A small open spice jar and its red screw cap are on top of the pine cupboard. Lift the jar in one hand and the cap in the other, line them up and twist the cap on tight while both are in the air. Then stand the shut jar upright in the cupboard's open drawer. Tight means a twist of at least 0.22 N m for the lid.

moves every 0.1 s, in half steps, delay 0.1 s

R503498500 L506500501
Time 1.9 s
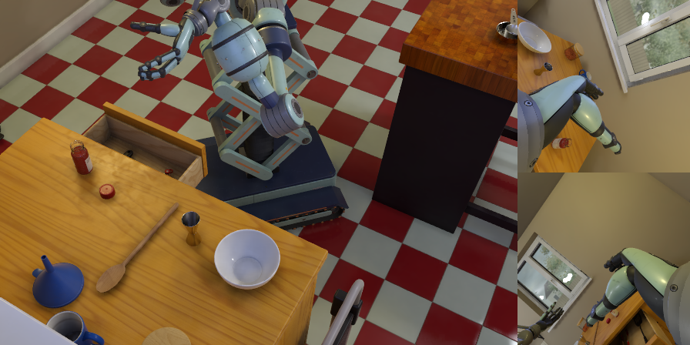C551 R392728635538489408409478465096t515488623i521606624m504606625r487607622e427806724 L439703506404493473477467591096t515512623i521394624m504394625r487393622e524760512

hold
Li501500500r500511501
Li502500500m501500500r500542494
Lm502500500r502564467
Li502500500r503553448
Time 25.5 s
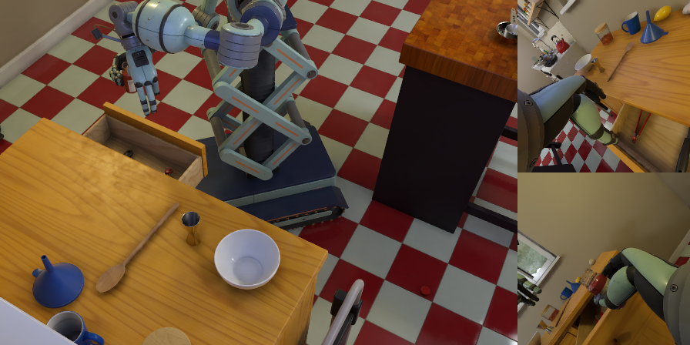C551 R407792586526501404404495474035t515522624i521572625m504572625r487572621e458825705 L430760525500600500457500591078t515500624i524407626m506407625r490460566e498709517

R501496543t500528492i500486497m500490498r500495499 L509512440500488503500t500490500i500509500m500510500
R500494562t500526492i500487497 L511516416500484503500t500489500i500510500m500511500
R500492572t500525493m501491498 L512520403497480502500t500489500i500510500m500511500e498516494
R499492574t500525493i500488497 L510522397497480502500t500490500i500510500m500505500e490512497
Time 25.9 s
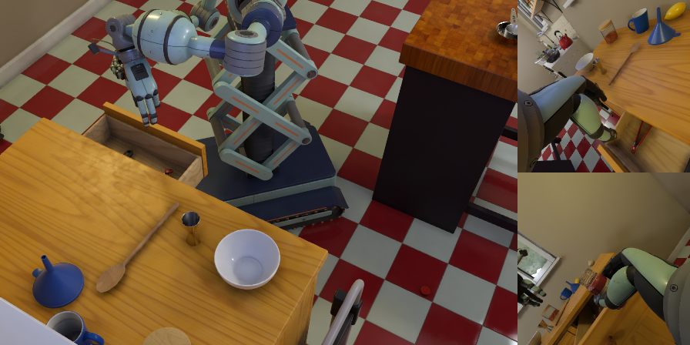C551 R406792595526501403404495474036t515521624i521572625m503572626r487572622e458825713 L431763513499600500450500587059t515490625i524415626m506417626r490460566e502713515

R497492576t500524493 L509520395498480504500t500497500i500505500m500505500e484510499
R499492574i500489498 L512522396498480504500t500498500i500504500
R499492574t500523494 L512520396495480503500i500503499
R500494572 L512520396495480503500t500492499i500506499m500505499r500500498
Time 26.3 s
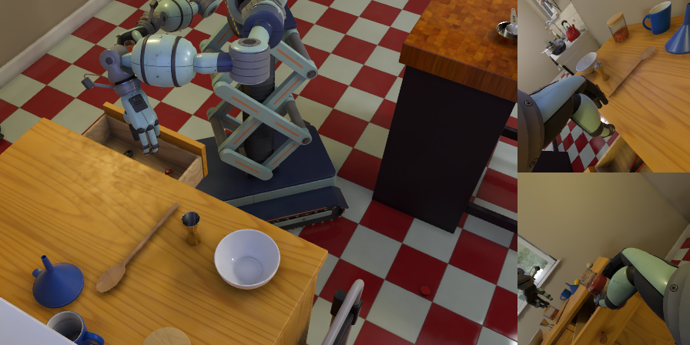C551 R405791612526501403404495474036t515521624i521572625m504572626r487572622e457821731 L433768490497600498437500578043t515483625i524424626m506425626r490460566e504717513

R499494564 L510520397495480503500t500498500i500501500m500501500r501500500e451516503
R500494554 L510520397495480503500i500499500m500499500e437516505
R501496536 L510520397497480502500m500498500r500500501e428522510
R502498520 L509520400498480504500
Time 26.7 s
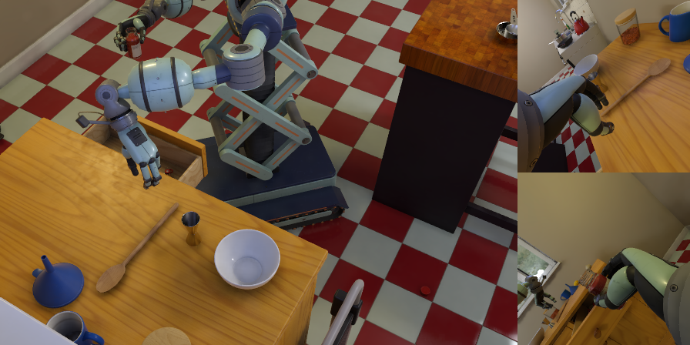C551 R404789626526501403404495474036t515521624i521572625m504572626r487572622e456813748 L435773466497600496426500567037t515479624i524427625m506427625r490460566e499721513

R503498508 L510520414498482504500
L508514433497486502500
L507508458497492502500
L506504478497496502500
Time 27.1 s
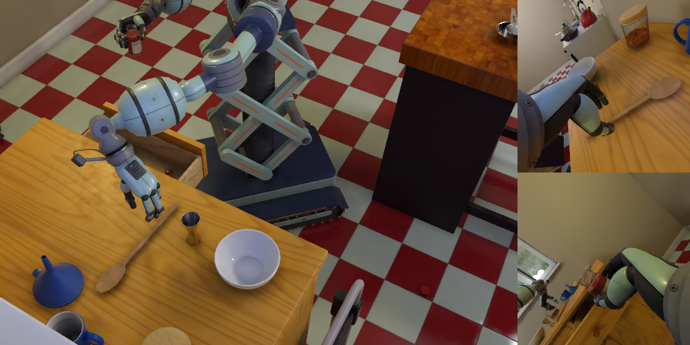C551 R404789629526501403404495474036t515521624i521572625m504572626r487572622e456811751 L437778446496600495417500556039t515480625i524426625m506426625r490460566e487725515

L506500491
L504498499498498501500
L505498504
R504498502
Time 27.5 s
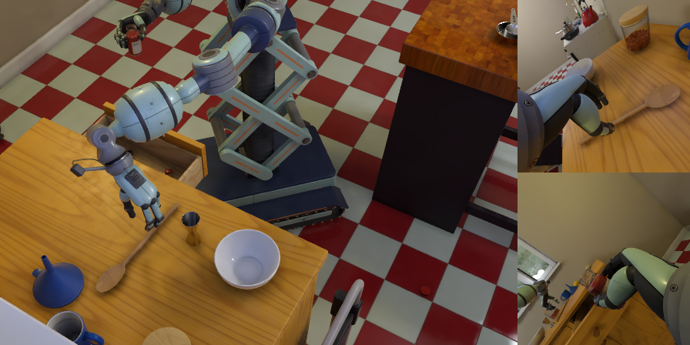C551 R404789629526501404404495474036t515521624i521572625m504572626r487572622e455811751 L437778442495600493416499554039t515480625i524426625m506426625r490460566e483727516

hold
hold
hold
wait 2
L506496508
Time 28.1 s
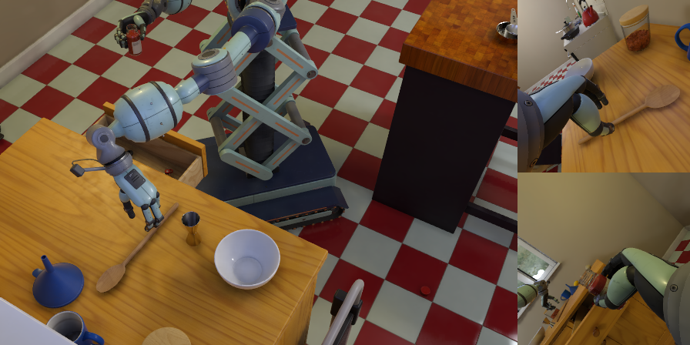C551 R404790629526501404404495474036t515521624i521572625m504572626r487572622e456811751 L436779442495600493416500554039t515480625i524426625m506426625r490460566e483727516

hold
L506498505
hold
hold
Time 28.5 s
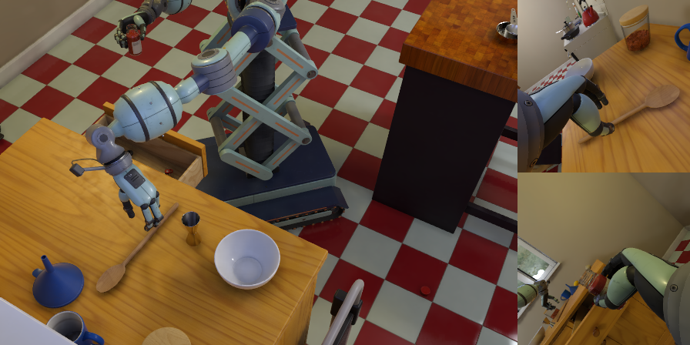C551 R404789629526501404404495474036t515521624i521572625m504572626r487572622e456811751 L436778442495600493416500554039t515480625i524426625m506426625r490460566e482727516

L509510506
L512524503500498497500
L513542501
L511554502502498499500
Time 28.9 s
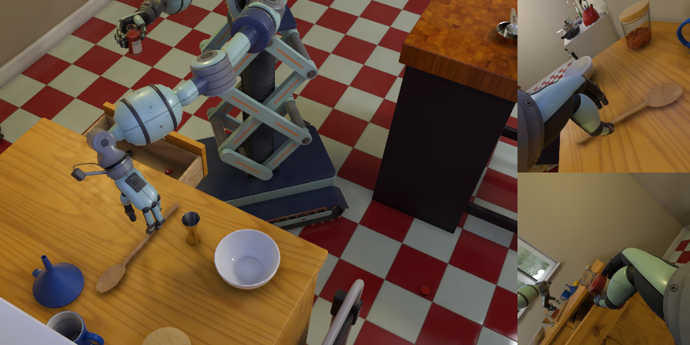C551 R404789629526500404404495474036t515521624i521572625m504572626r487572622e456811751 L437782442496600493416500553039t515480625i524426625m506426625r490460566e482728516

L511552502
L511544505
Rt501523494i500490498m500492497r501496499 L509530506500500500500
L509516506
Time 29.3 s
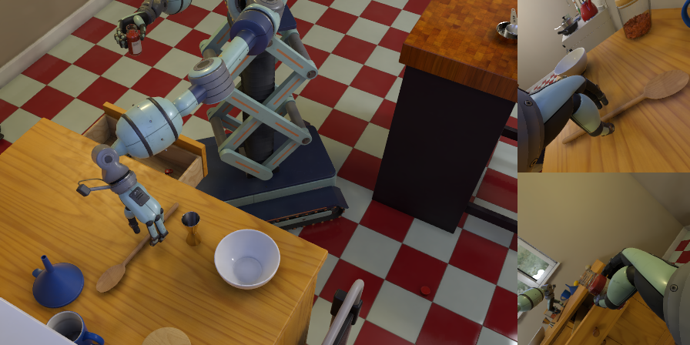C551 R404790629526501404404495474036t515521624i521572625m504572626r487572622e456811751 L438794441497600494415500553039t515480625i524426625m506426625r490460566e480734516

L507504507
hold
L507498507
L507498507
Lt500497500i500501501m500501501
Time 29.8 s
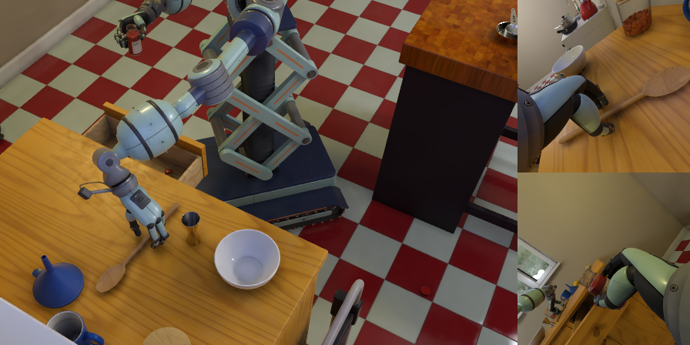C551 R404789629526500404404495474036t515521624i521572625m504572625r487572622e456811751 L438795441497600494415500553039t515480625i524426625m506426625r490460566e480735516

Lt500494500i500504501m500504501
Li500505500
Lt500495500i500507500m500505500
L506500508t500495500i500507500m500506500
Li500506500m500506500
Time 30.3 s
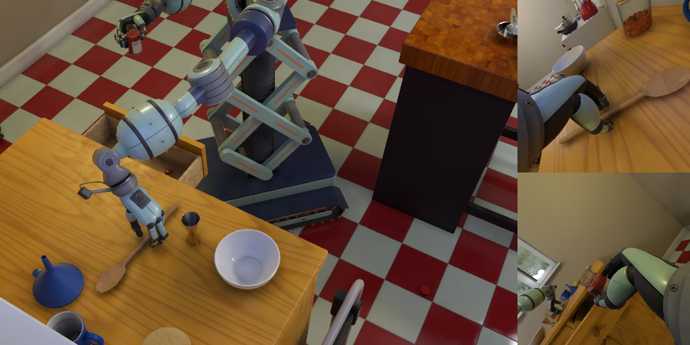C551 R404789629526500404404495474036t515521624i521572625m504572625r487572622e456811751 L438795441497600494415501553030t515475625i524431626m506429626r490460566e480735516

Lt499496500i500507500m500506500
Lt499496500i500507500m500506500
Lt500496500i500506500m500505500
Lt500495500i500507500m500505500
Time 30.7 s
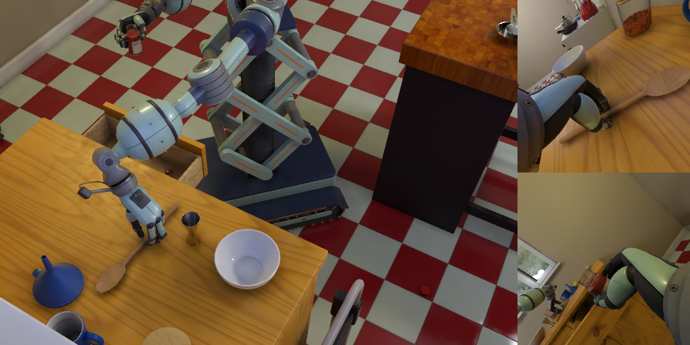C551 R404789629526500404404495474036t515521624i521572625m504572625r487572622e456811751 L438795441497600494415501553017t515470625i524439626m506436625r490460566e480735516

Lt500495500i500507500m500505500
Lt500497500i500504499m500505500
Lt500500499i499501499m500505500
Lt500500499m500505500
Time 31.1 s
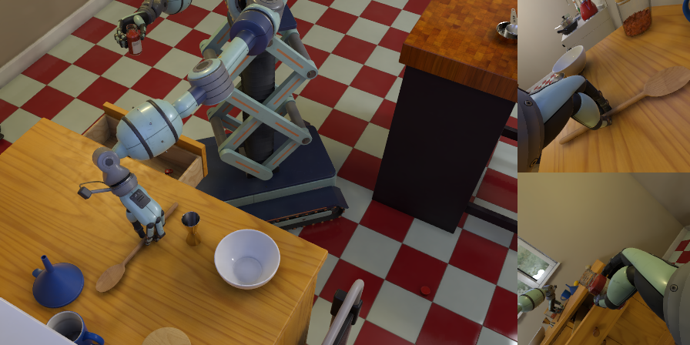C551 R404789629526500404404495474036t515521624i521572625m504572625r487572622e456811751 L438795441497600494415500553009t515467625i525444627m506442625r490460566e480735516

L507498507t500495499i499504499m500501500
Lt501488497i499507498m500502498r500500498
Lt501481495i499510497m500505497r500500497
Lt502479493i498511496m499507496
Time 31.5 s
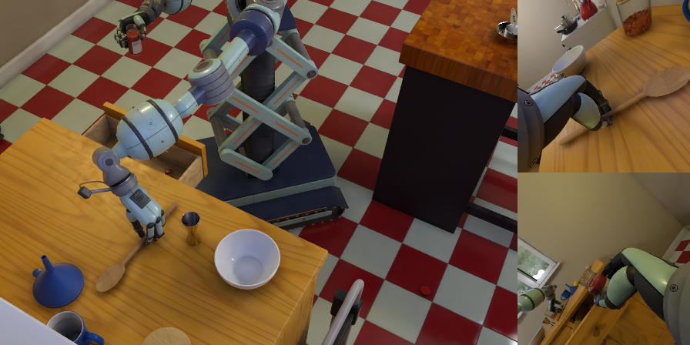C551 R404790629526500404404495474036t515521624i521572625m504572625r487572622e456811751 L438795441497600494415500553008t515467625i524445626m506444625r490460566e480735516

Lr500500497
Lr500500497
hold
L510490510r500500497
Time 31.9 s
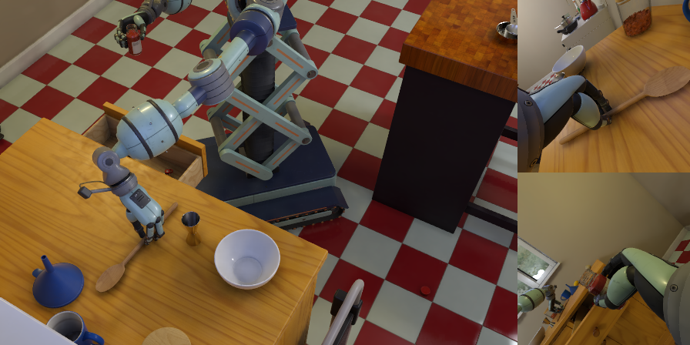C551 R404789629526500404404495474036t515521624i521572625m504572625r487572622e456811751 L438795441497600494415500553006t515465625i525445626m506444625r490460562e480735516

L513482515
L517478534498496501500t502482494r500499497e513498493
Rt502523494i499490498 L520482555498494501500
L516488570500494500500
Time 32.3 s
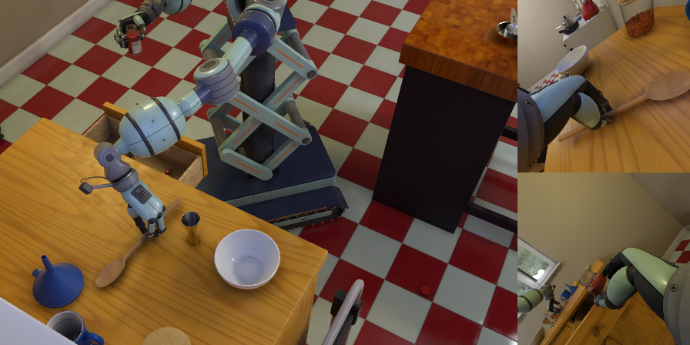C551 R404790629526500404404495474036t515521624i521572625m504572625r487572622e456811751 L439793445497600494415500552006t515465625i525445626m506444625r490460559e486733514

L507492579500492500500t502481493r500499498
L490494579500490500500
L473496576502490499500
L457498570503492500500r500498499
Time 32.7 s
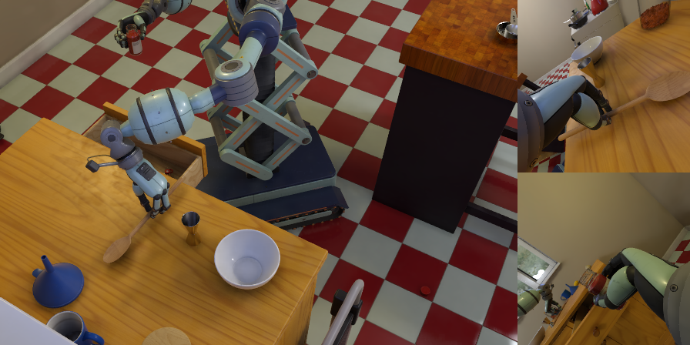C551 R404789629526501404404495474036t516521624i520572625m504572625r488571621e456811751 L439791460496600493412500547006t514465625i525446626m506444625r490458556e495732512

L451498565503492500500
L445498561502492499500
L444496560500492500500
L446498558500492500500
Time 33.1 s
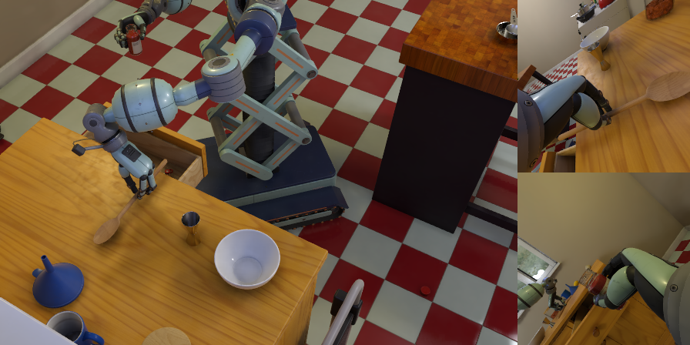C551 R404789629526501404404495474036t516521624i520572625m504572625r488571621e456811751 L428791474497600493409500541005t514465625i525446626m506444625r490456555e486731514

L446498558500492500500e411498541
L452502554501492502500e416502541
L461506542501494502500
Rt500523494i500489498 L480516527
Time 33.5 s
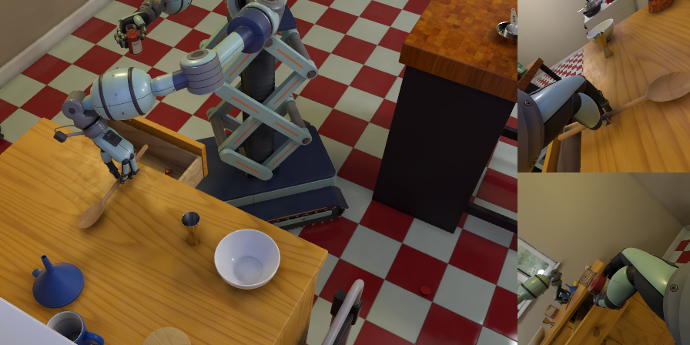C551 R404790629526501404404495474036t516521624i520572625m504572625r488571621e456811751 L415792487497600493407500536005t514465625i525446626m506444625r490456555e474729520

L494516512500498500500
L504512502
hold
hold
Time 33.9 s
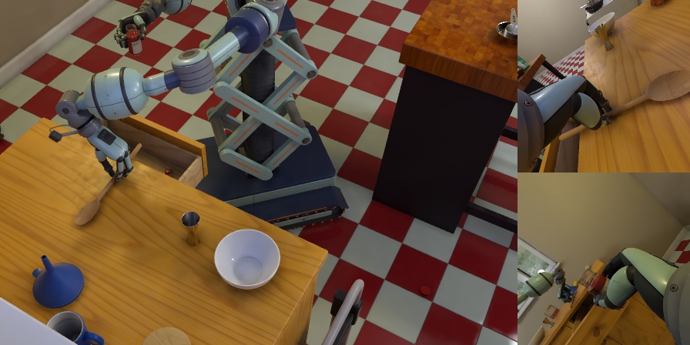C551 R404789629526501404404495474036t516521624i520572625m504572625r488571621e456811751 L412795490498600493406500534005t514465625i525446626m506444625r490456555e470731522

hold
Lt502487496i498508497m500505498
Lt501496499i499502499m500502499
Lt500501500i500499500m500499500
hold
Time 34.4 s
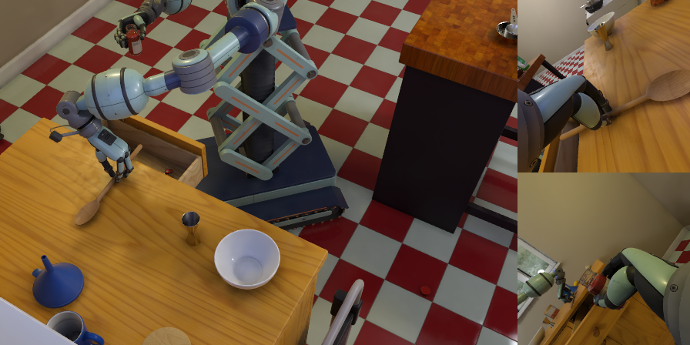C551 R404789629526501404404495474036t516521624i520572625m504572625r488571621e456811751 L412795490497600493406500534007t514466625i525445626m506443625r490456555e470731521

L504498502i500499500m500499500
Lt500501500i500499500m500499500
Rt499523494m501493498 Lt500503500i500496500m500496500
Lt500507500i500491500m500493500r500502503
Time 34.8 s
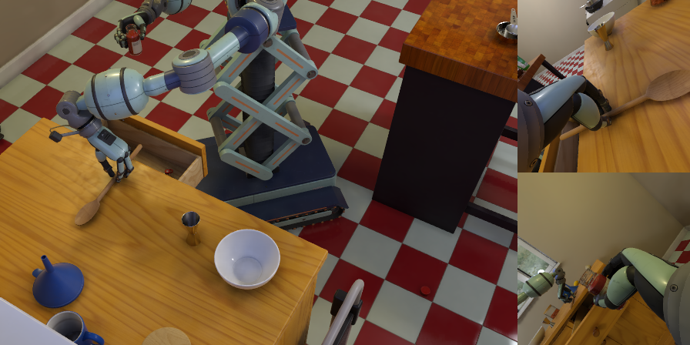C551 R404789629526501404404495474036t516521624i520572625m504572625r488571621e456811751 L412795490497600493406500534010t514468625i525443626m506442625r490456555e470731522

Lt501509499i499488499m500490500r500503506
Lt501509499i499488499m500489500r500502507
Lt501505499m500493500r500502506
Lt500502500r500501505
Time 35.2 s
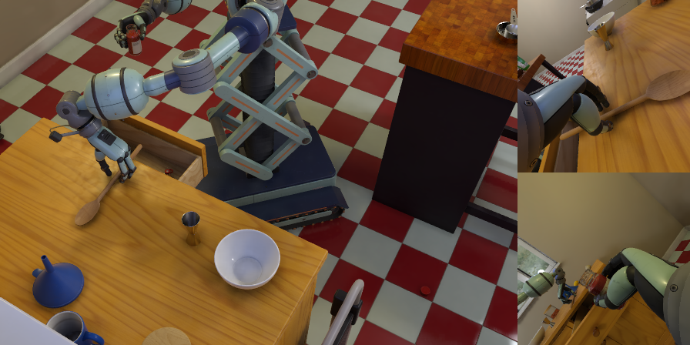C551 R404790629526501404404495474036t515521624i521572625m504572625r487572621e456811751 L412795490497600493406500534031t515477624i524431625m506430625r490459562e470731522

hold
L504496502
L504492502
L507480503
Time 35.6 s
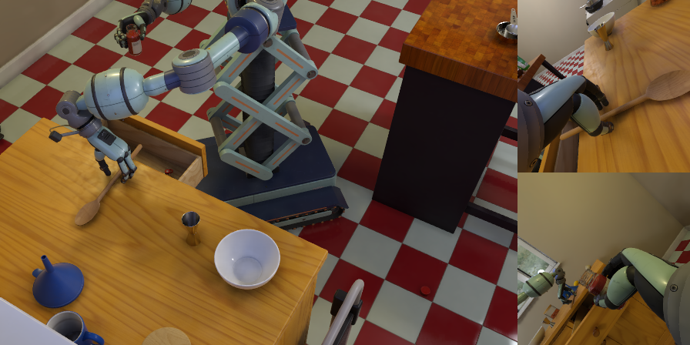C551 R404790629526501404404495474036t515521624i521572625m504572625r487572621e456811751 L411795490497600493406500534034t515478624i524428625m506429625r490460566e470731522

L507468503
L509452509497494507500
L512444516496486515500
L517456520495480521500e510480497
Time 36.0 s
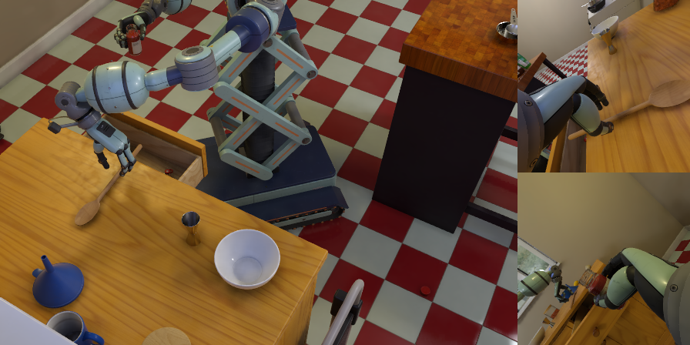C551 R404790629526500404404495474036t515521624i521572625m504572625r487572621e456811751 L412787491494599492405497531034t515478624i524428625m506429625r490460566e472728521

L519478523496476522500e512484496
L517492524495474523500e514494495
R502498499 L516498526495474523500
L516498526495474523500
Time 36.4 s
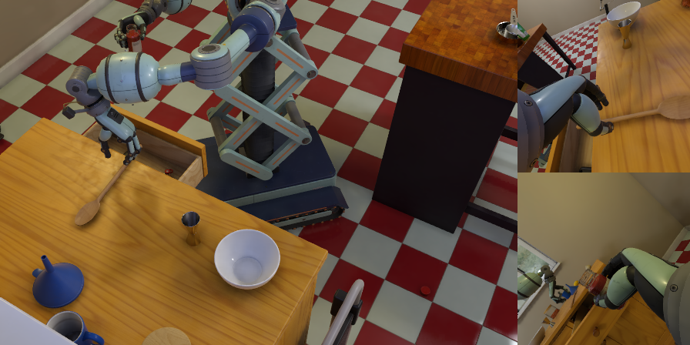C551 R404790629526501404404495474036t515521624i521572625m504572625r487572621e456811751 L414783495479597485403481514034t515478624i524428625m506429625r490460566e481724517

L517498524496474525500
L517498524496474525500
L516500526493474525500
L516500526493474525500
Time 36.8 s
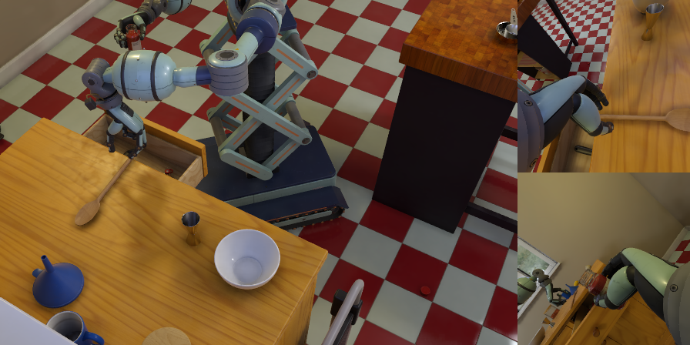C551 R404789629526500404404495474036t515521624i521572625m504572625r487572621e455811751 L416782500465590475407463496034t515478624i524428625m506429625r490460566e491726514

L516500526495476523500
L516500526495476523500
L516500526496474525500
L514500527496474525500
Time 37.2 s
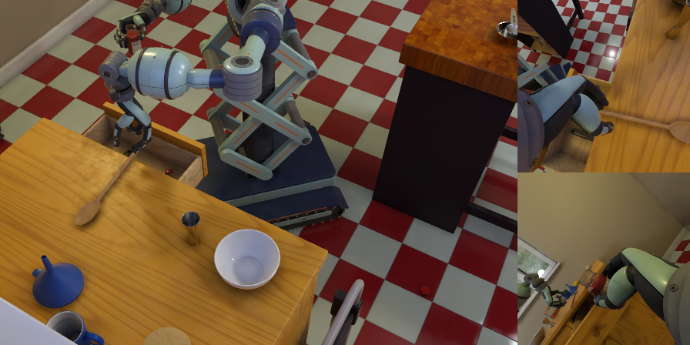C551 R404789629526500404404495474036t515521624i521572625m504572625r487572621e455811751 L419783505455581463418446482034t515478624i524428625m506429625r490460566e499728511

L514500527495476523500
L514500527493476525500
L514500527493474525500
L515502524495474523500
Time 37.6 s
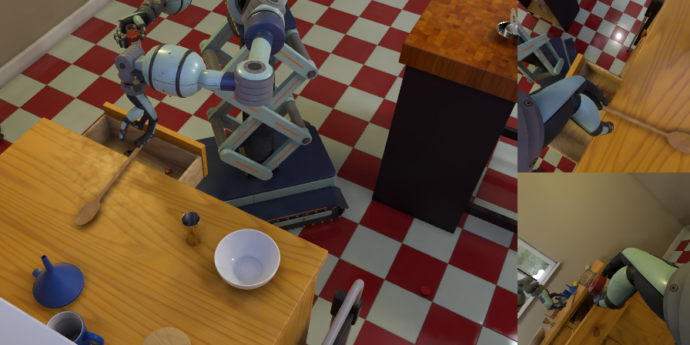C551 R404789629526501404404495474036t515521624i521572625m504572625r487572621e455811751 L421783511448569450435430470034t515478624i524428625m506429625r490460566e506731510

L513502525496474525500
L513502525496476525500
L514500527495476523500
L513500525495474523500
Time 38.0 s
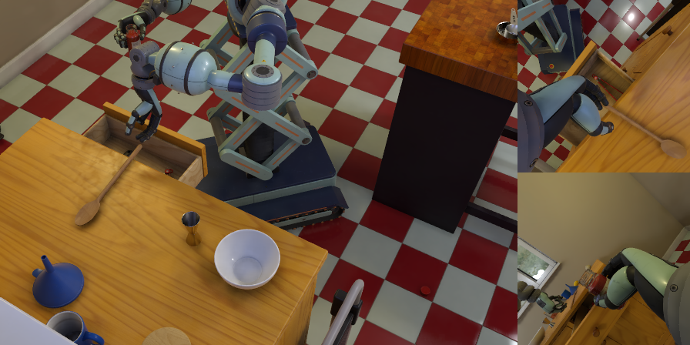C551 R404789629526501404404495474036t515521624i521572625m504572625r487572621e455811751 L423783516447557437456418463034t515478624i524428625m506429625r490460566e511734510

L511502526493474525500
L511502526493476525500
L511504526493476525500
L512506523490476524500
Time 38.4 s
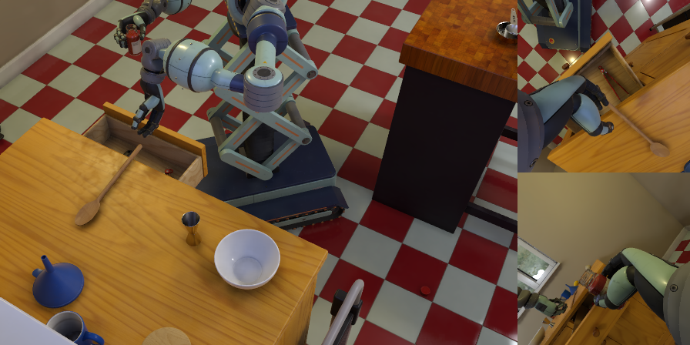C551 R404789629526501404404495474036t515521624i521572625m504572625r487572621e455811751 L425783521451544425479410461034t515478624i524428625m506429625r490460566e512735509

L512512523486476522500
L508522521481480521500
L507532517476484517500
L505542511471492508500e424500510
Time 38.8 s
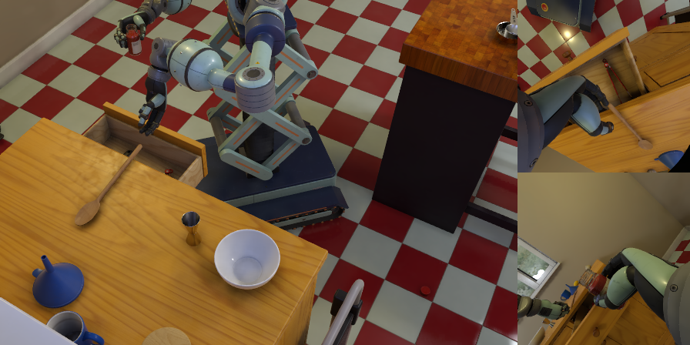C551 R404789629526501404404495474036t515521624i521572625m504572625r487572621e455811751 L427786525459526413500404471034t515478624i524428625m506429625r490460566e507736510

L503546505468498500500
L503540500470502497500
L502534499475502496500
L503522498483502497500
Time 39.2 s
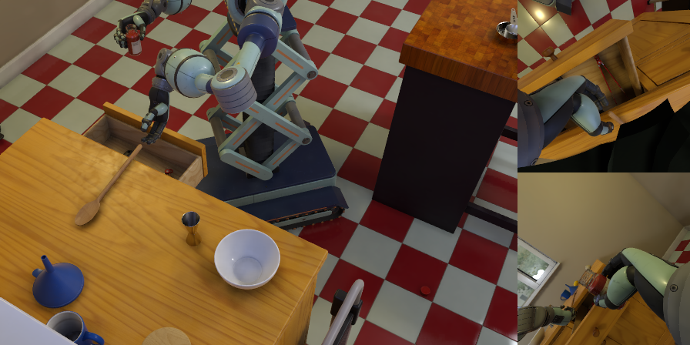C551 R404789629526501404404495474036t515521624i521572625m504572625r487572621e455812751 L427795526459506409501400493034t515478624i524428625m506429625r490460566e494737511

L504512499
Rt501523494 L503504500497500500500
L503502500497500500500
hold
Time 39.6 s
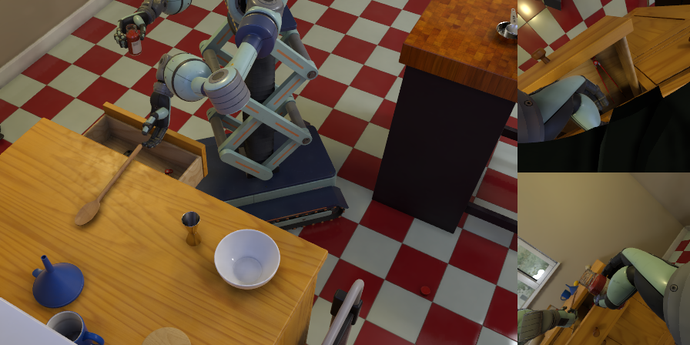C551 R404789629526501404404495474036t515521624i521572625m504572625r487572621e455812751 L427797525459500409500400500034t515478624i524428625m506429625r490460566e489739512

hold
L502498499
L496498488t500496500i500503500m500504500
L491498474t500495500i500504500m500505500
L488498469t500495500i500504500
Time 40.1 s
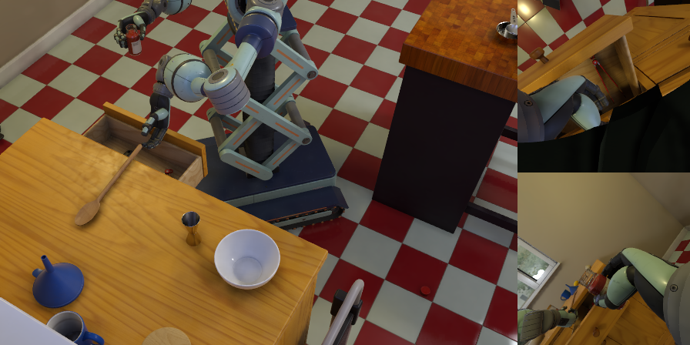C551 R404789629526500404404495474036t515521624i521572625m504572625r488572621e455812751 L426797524459500409500400500033t515477624i524429625m506429625r490460566e490739512

L488500469499500498500t500496500i500504500m500505500
L491500474t500496500i500504500m500505500
L496498483500500500500i500504500m500505500
L499498491t500496500i500504500m500505500
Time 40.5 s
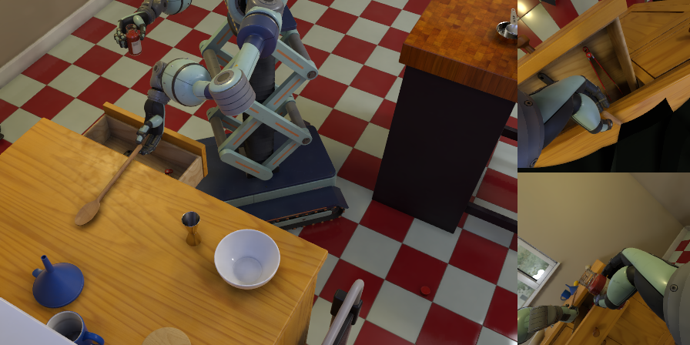C551 R404789629526501404404495474036t515521624i521572625m504572625r488572621e455812751 L424798518459500409499400500022t515472624i524434625m506436625r490460566e493739512

Li500504500m500505500
Lt500496500i500504500m500505500
Lt500496500i500504500m500505500
Lt500496500i500504500m500505500
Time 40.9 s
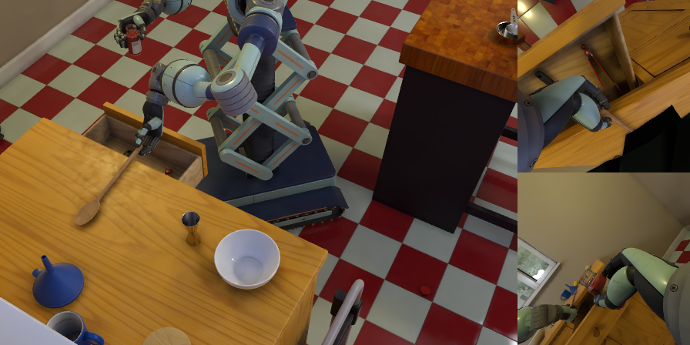C551 R404789629526501404404495474036t515521624i521572625m504572625r488572621e455812751 L423798516459500409500400500012t515468624i524439625m506442625r490460566e494739511

Lt500496500i500505500m500505500
Lt500496500i500505500m500505500
Lt500497499i499502499m500502499
Lt501487495i498505497m500505496r500499498
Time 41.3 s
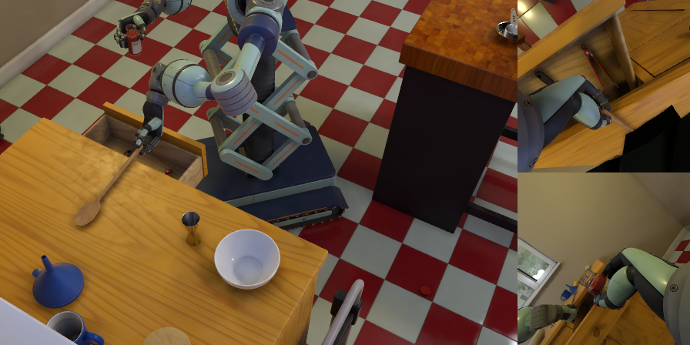C551 R404789629526501404404495474036t515521624i521572625m504572625r488572621e455812751 L423798516459500409500400500005t515465625i524443626m506447626r490460566e494739511

Lt502477490i498509495m500508494r500500497
Lt503476489i498512495m499510494
Lt502478491i498513495r500500497
L503498500i497515495m500503499r500500497
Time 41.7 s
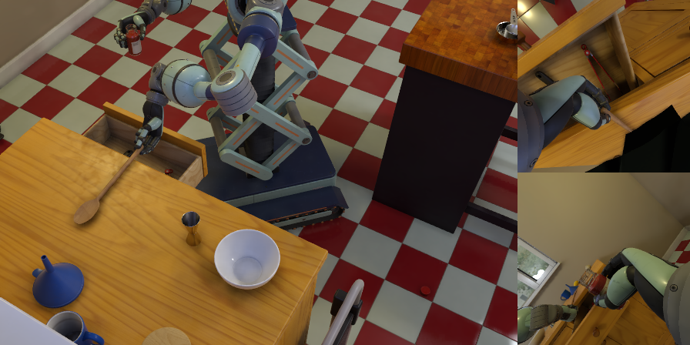C551 R404789629526501404404495474036t515521624i521572625m504572625r488572621e455812751 L423798516459500409500400500000t515460623i524442625m506452622r490460563e494739511

L503494500t503485494i497513495m500503498
L503488500t503489496i497511496m500502499r500499497
L503478500m500502499
L503468500r500499497e488484504
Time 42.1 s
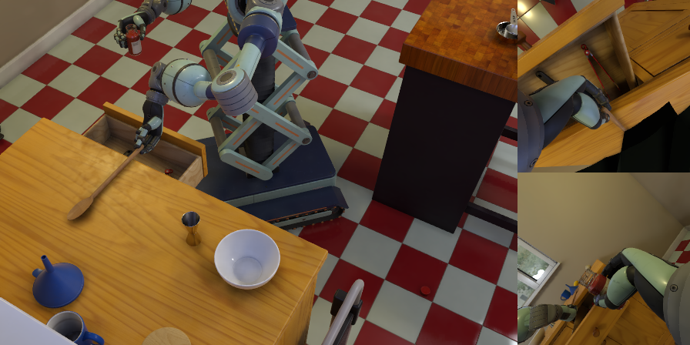C551 R404789629526501404404495474036t515521624i521572625m504572625r488572621e455812751 L423796516459500409500400500000t514460623i525442625m505452622r490460560e494739511

L504458502t504487495i497511496m500503499
L503452500
L503450500i497512496r500499499
L503446500
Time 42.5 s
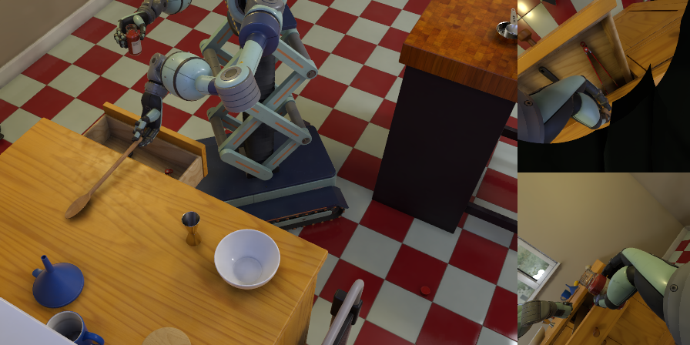C551 R404789629526500404404495474036t515521624i521572625m504572625r488572621e455810751 L423788517459500409500400500000t514460623i525442625m505453622r490459557e497736511

L503452500
L503462500
L503474500
L503484500
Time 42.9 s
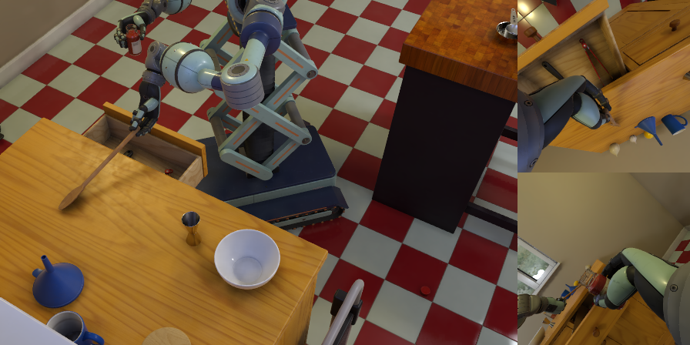C551 R404789629526500404404495474036t515521624i521572625m504572625r488572621e455811751 L423778517459500409499400500000t514460623i525443626m505453622r490458556e499733511

L503492500
L503494500t505487495r500499499
hold
hold
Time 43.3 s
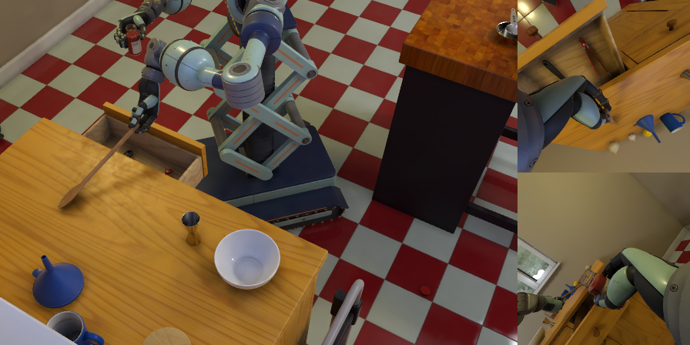C551 R404789629526501404404495474036t515521624i521572625m504572625r488572621e455811751 L423776517459500409500400500000t515460623i525443626m505453622r490457556e500733511

hold
L503508500
L503520500
L503536500i496513495e472502505
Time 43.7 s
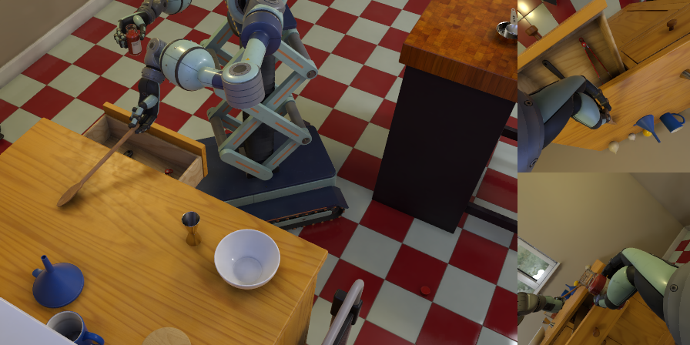C551 R404789629526501404404495474036t515521624i521572625m504572625r488572621e455811751 L423777517459500409500400500000t515460623i525443626m505453622r490457556e500733511

L503550500
L503556500
L503556500
L503548500
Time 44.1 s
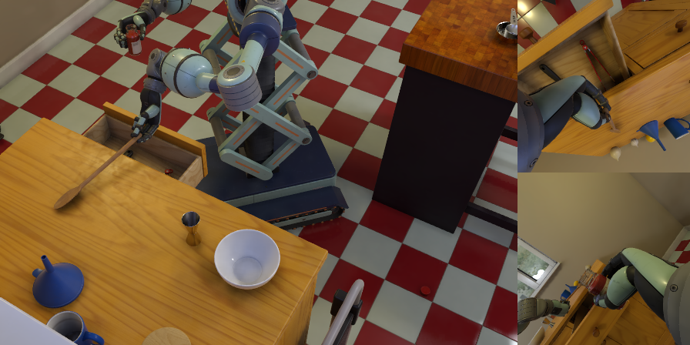C551 R404789629526501404404495474036t515521624i521572625m504572625r488572621e455811751 L423787517459500409500400500000t515460623i524442626m505454622r490457556e497736511

L503538500501500502500
L503526500
L506516501
Lt504488496i497515494
